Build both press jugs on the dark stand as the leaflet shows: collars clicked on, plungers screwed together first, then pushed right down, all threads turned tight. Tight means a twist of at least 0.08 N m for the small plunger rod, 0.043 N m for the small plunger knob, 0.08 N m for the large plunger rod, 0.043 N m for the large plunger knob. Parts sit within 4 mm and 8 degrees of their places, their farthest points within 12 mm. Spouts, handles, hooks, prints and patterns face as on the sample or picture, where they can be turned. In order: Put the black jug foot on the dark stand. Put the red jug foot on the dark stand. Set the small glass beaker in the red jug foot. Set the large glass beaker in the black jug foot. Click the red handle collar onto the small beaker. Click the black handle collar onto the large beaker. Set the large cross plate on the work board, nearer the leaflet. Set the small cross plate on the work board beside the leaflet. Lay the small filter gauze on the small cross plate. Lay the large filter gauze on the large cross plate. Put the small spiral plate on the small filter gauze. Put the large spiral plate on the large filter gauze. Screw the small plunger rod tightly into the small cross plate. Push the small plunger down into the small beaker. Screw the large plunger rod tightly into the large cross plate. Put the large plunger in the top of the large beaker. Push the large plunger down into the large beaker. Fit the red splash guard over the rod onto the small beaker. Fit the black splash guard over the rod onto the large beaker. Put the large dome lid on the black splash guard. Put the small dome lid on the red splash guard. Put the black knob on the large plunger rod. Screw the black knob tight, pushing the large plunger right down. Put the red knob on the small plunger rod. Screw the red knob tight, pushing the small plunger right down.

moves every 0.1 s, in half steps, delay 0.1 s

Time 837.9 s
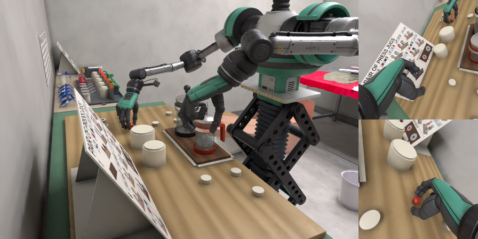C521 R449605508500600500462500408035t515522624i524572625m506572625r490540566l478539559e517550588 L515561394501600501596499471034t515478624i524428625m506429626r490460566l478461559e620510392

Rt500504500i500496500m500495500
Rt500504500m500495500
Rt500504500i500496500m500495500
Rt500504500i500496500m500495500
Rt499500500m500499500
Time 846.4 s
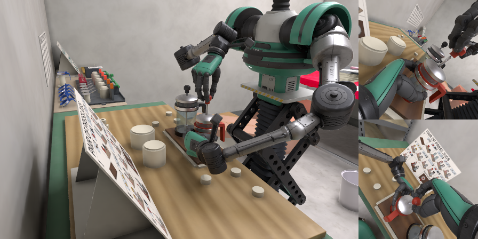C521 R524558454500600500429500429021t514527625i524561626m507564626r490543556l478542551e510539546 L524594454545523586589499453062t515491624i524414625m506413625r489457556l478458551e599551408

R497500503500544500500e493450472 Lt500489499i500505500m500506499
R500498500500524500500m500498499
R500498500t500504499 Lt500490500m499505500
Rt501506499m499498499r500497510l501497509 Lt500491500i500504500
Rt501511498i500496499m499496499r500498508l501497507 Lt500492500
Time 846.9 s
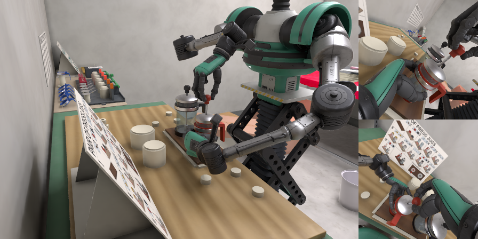C521 R523558455500600500411500455021t515527624i523562625m507563625r490543556l478542551e508529541 L524594454545523586589499453063t515491624i524414625m506413625r489457556l478458551e599551408

Rt501510498r500500502l500500502 Lt501490499
Rt500502500i500499500m500499500r500500498l500501498e497488500 Lt501488499i500505500m500506499
R500498500500498500500t500498500i499500500m501500500r500502494l500502495 Lt501487499i500506500
R500498500500492500500t500497500i499501500m501501500e491480508 Lt501489500i500505500
R500500500502482499500t500497500i500502500m501502500l500501497e489478515 Lt500490500m500505499
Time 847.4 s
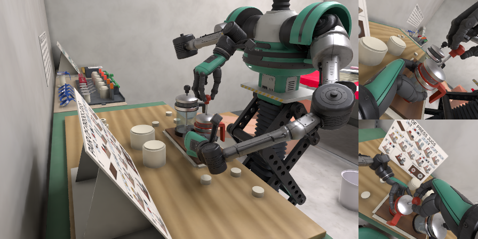C521 R523558455500600500411499454021t515527625i524562625m506564626r490541560l478541554e508527541 L524594454545523586589499453063t515491624i524414625m506413625r489457556l478458551e599551408

R498498501502462499500t500497500i500503500m500503500r500500498 Lt500491500i499504500
R500498500500440500500t500496500i500505500m500505500r500500499
R500498503499416498500t500498500i500506500r500499502l500500502e487514566 Lt501489499i500505500
R500498503499398498500r500498507l501498505 Lt501488499m500506499
R500500500499390498500m499501500l500499503 Li500506500
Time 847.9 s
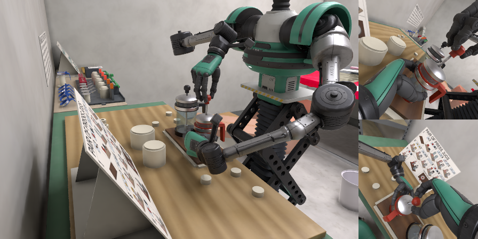C521 R523558455500600501439501421031t515523625i523568625m507569626r490542557l478542552e504526551 L524594454545523586589499454063t515491624i523414625m506413625r489457556l478458551e599551408

R500500500499390498500t500501500r500499503l501498505 Lt500489500i500505500m500506500
R500500500499392498500r500500502l501499504 Lt500491500i500504500m500505500
R500500500499392498500r500500502l501499503 Lt500492500m500504500
R502500499499390498500l500500502 Lt500491499
R503500500499388498500r500500502 Lt501489499m500505499
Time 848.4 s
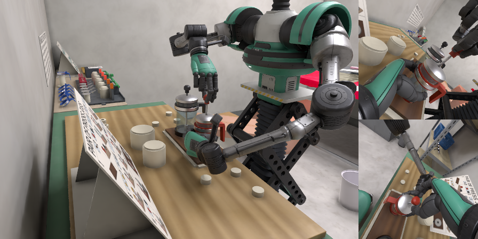C521 R523558455499600501534501406032t515523625i523570625m506570626r490540564l479539559e503527557 L523594454545523586589499454063t515492624i524414625m506413625r489457556l478458551e599551408

R501500502499386498500e515486422 Lt501488499i500505500
R500500500500386500500 Lt501490500i500504500
R500500500500400500500 Lt500491500m500504500
R500500500500420500500 Lt500492500i500503500
R498500501500452500500 Lt500493500r500500501l501500501
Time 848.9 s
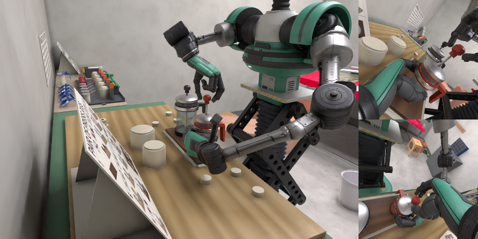C521 R523558455500600500597500478032t515523625i523570625m506570626r490540566l478539560e509525537 L524594454545523586589499454063t515492624i524414625m506413625r489457556l478458551e599551408

Lt500492500
R500500503501496502500 Lt500491500i499504500
Lt500490499m500505499
Rt500502500i500498500m500498500 Lt501489499i499505500m500506499r500500499l500500499
Rt500506500i500495500m500494500 Li500505500
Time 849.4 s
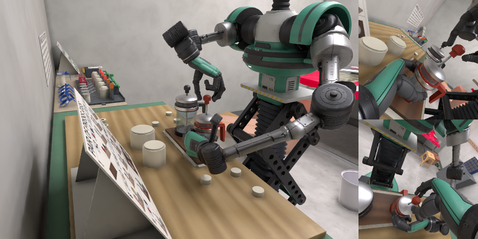C521 R523558455500600500600500500032t515523625i523570625m506570626r490540566l478539560e511523531 L523594454545523586589499453063t515492624i523414625m506413625r490457557l478458552e599551408

R500500500500502500500 Lt501490500m500505500
R500500500500508500500t500505500i500495500m500495500 Lt500492500i500504500m500504500
R500498500500516500500t501508498i500496499m500496498l501500499 Lt500493500i500503500
R500498500500534500500t502518494i499492497m500491496r500500497l501500497e484504531 Lr500500501l501500501
R503498500500554500500t502524492i499490497m500489495
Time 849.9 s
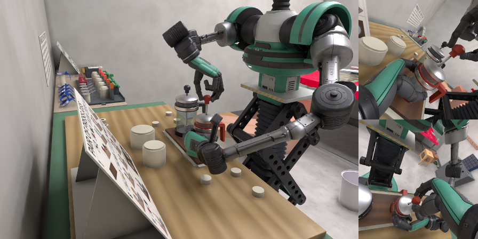C521 R523558455499600500600501493021t515529625i523565626m506564626r490540566l479539560e510524533 L524594454545523586589499454063t515492624i524414625m506413625r490458556l478458551e599551408

R501498502498580501500t502520493m500491496r500500497 Lt500492500
R501498502498600501500m499490496r500500497l501500498
R500498500500610500500t501517495m499491497l501500498e475502589 Lt500491500i500504500
R502498499499614498500t501515496i498492498m499492497r500500497l500500498 Lm500505499
R500498500498612501500t501513496i499493498m500493497r500500497l500500498 Lt501490499r500500499
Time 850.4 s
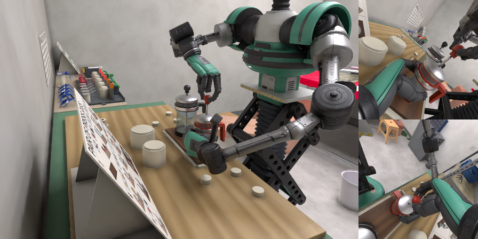C521 R523558455499600501568502427018t515531624i524564625m506564625r490540561l479539556e504526551 L523594454545523586589499454063t515492624i524414625m506413625r490458557l479458552e599552407

R500498500498608501500t501511497i499495499m500495498l500500498e497502531 Lr500499499l500500499
R500498500500610500500t501509498i499496499m500496499r500501497l500501498 Lt501490500
R500498500500614500500t501508498l500501498 Lt501491500
R499498498498614501500t501507498i499497499m500497499 Lt500493500i500503500m500504500
R502500499498614501500t501506498i500497499r499502499l500501499e512492430 Lr500501500l500500501
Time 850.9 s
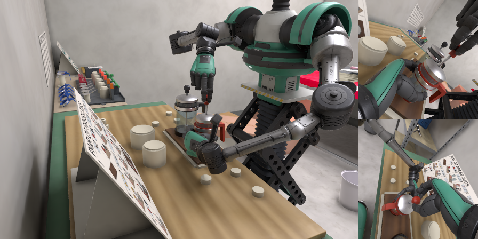C521 R523558455500600501473501404019t515530624i523564625m506564625r490541557l479540552e503525557 L524594454545523586589499453063t515491624i524414625m507413625r490457556l478458551e599551408

R502500499501602502500t501505498r499502500l500501500 Lr500501501
R500500500501584502500t501507498e519492429 Lt501492500
R500500500501552502500t501511497i499495499m500495498
R500500500503522500500t501516496i499493498m500493497
R500500503t501517495r500500499l500500499 Lt500491500i500504501l501500500
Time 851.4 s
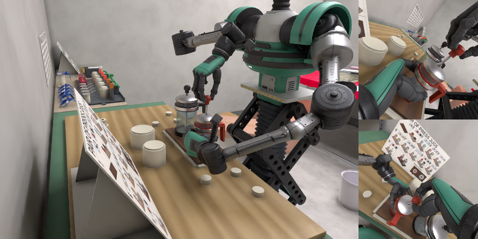C521 R523558454500600499412499453019t515529624i524564625m506564625r490543557l478541552e506524542 L524594453545523586589499453063t515492624i524414625m507413625r490458557l478458552e599551408

Rm500492497 Li500504500m499505499r500500499
Rt501514496m500493497 Lt500490499i499505500r500499499
Rt501513496 Lt501486499i499506500m500507499l500500499
hold
Ri499494498m500494498l500501500 Lt501488500r500500499
Lt501489500i500505500m500506500
Lt501490500m500505500
Lt501489500
Lt501487499i500506500m500507499
Rt501509498i499496499m500496499 Lt501485499
Rt500502500i500499500m500499500 Li500507500
R501500502500496500500t500499500i500501500m500501500
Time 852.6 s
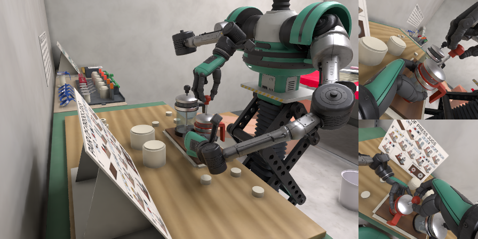C521 R523558455500600500411500455019t515530624i524564625m507564625r490543556l478542551e507524541 L524594454545523586589499453062t515491625i524414626m507413625r490457556l478458551e599551408

R501500502500490500500t500499500i500502500m500502500 Lt501486499i499506500
R498500501500480500500t500498500i500502500m500502500
R500498500500458500500t500498500i500503500m500503500 Lt501487499
R500498500500436500500t500496500i500504500m500505500r500499502l500499501
R500498500500412500500r500499504l501498504
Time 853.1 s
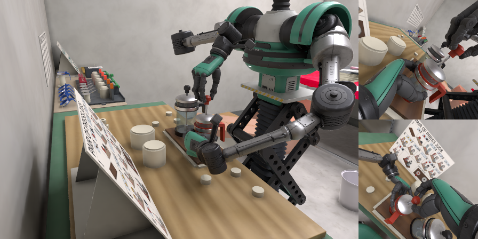C521 R523558455500600501424500435025t515527624i524567625m507567626r490543556l478542551e505524545 L524594454545523586589499453062t515491624i523414626m507413625r490457556l478458551e599551408

R498498501499394498500t500497500l501499503e485498570 Lt500488499m499506499
R498498501499390498500r500499506l501499505 Li500505500
R500498500499390498500r500499505l500500503
R502498499499392498500r500499505l500500503 Lt501489500
R500498500499392498500r500500502l500500502
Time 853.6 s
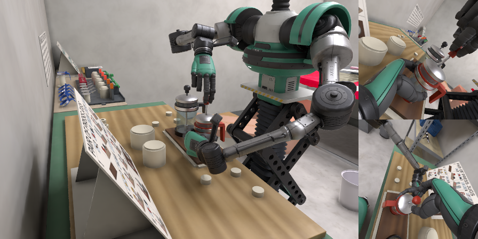C521 R523558455499600501509502400032t515524624i524570625m507571626r490541564l478540557e502524559 L523594454545523586589499453063t515491624i524414626m506414625r490457556l478458551e599552407

R500498500500390497500r500500502 Lm500505500
R501500502500386497500r500500501 Lt501488499m500506499
R500500500499386498500l501499501 Lt501485499i500506500m500507499
R500500500499388498500 Lt501484499i500507500
R500500500499404498500 Lt501485499
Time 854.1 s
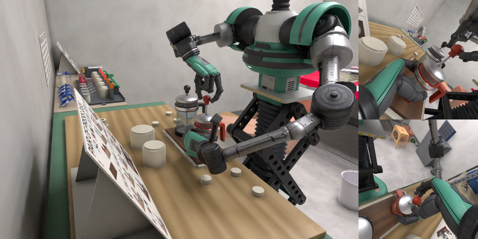C521 R523558455499600500589501455032t515523624i524570625m507571626r490540566l478540559e505526546 L523594454545523586588499453062t515491624i524414626m506414625r490457556l478458551e599552407

R500500500500426500500 Lt501486499i500506500
R500500500501458502500
Lt500487499m500506499
Lt500488499
Li499505500
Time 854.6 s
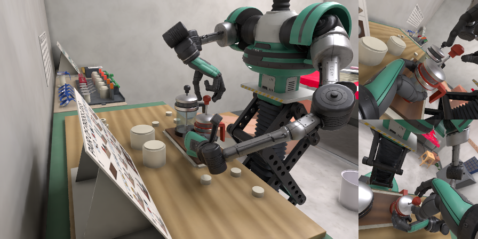C521 R523558455500600500600500499032t515523624i524570625m507571626r490540566l479539559e511523531 L524594454545523586589499453062t515491624i524414626m506414625r490457556l478458551e599552407

Rt500503500i500498500m500496500
Rt500505500i500495500m500494500 Lt500489500
R500500500500502500500t500505500e497494505 Lm500505500
R500498500500508500500t500505500i500495500m500496500
R501498502500518500500t500507498i499497499m499496498r500500499 Lt501487499m500506499
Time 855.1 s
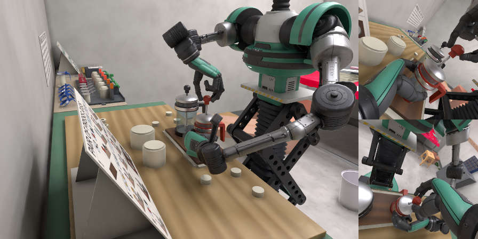C521 R523558455499600500600501498023t515528625i524566625m507566626r490540566l479539559e511523532 L524594454545523586589499453063t515491625i523414626m506413625r490457556l478458551e599552407

R501500502500538500500t502521493i498491497m499489495r500500497l500500498 Lt501484499i500507500m500508499
R501500502500560500500t503531487i498487495m499484492 Lt501483499i500508500
R500498500498584501500t503527489i498489496m499485493r500500497l501500497 Lt501484499
R500498500498602501500t502526490i498489497m499484494r500500497e474508590 Lt500485499i500507500
R501496502500612500500t502524491m500485494l501501498
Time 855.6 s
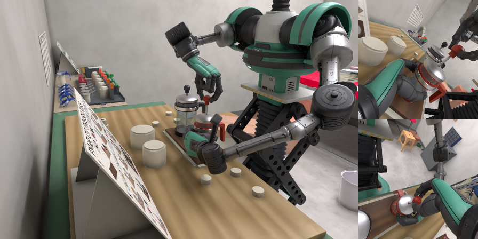C521 R523559455499600501585501447017t516532623i523562624m505565625r490540563l479539557e506526543 L523594454545523586589499453062t515491625i524414626m506414625r490457556l478458551e599552407

R501496502499612498500t501522492i499490497r500500497l501501498
R502498499497608500500t501520493i499492497m500489495l500500498 Lt501486499i499506500m500507499
R499498498498606501500t500514496i500495499m500491497r500501497l500500498e496502527
R499498498500606500500t500512496i500497499m500493497l500500498 Lt500487499
R499498498500608500500t499510497i500498499m500494498r500501497l500501498
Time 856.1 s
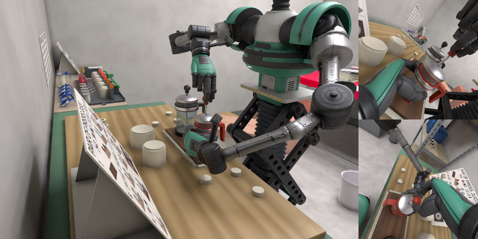C521 R523559455500600501501501400018t516530624i524562625m506564625r490541559l479540553e503525559 L523594454545523586589499453062t515491625i523414626m506413625r490457556l478458551e599552407

R500498500501610502500t499509498
R500500500501612502500t499510497m499492497r500501498l500501499
R502500499501602502500t500514496i499495499m500490496l500501499e515488425
R500500500501584502500t501515495r499501499
R500500500503552503500t501516495i499495499m500489496r499501499
